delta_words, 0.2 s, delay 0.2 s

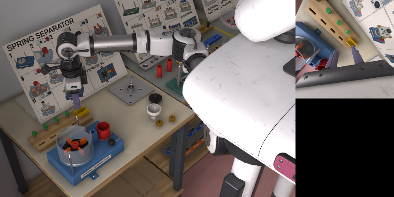R -240 879 970, 0 100 -1, -23 1 97, 40. Base. Camera 989, 0 67 75, 100 0 0

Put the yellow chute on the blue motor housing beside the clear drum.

R right 7 down 38 away 29 ccw 29 B500500500
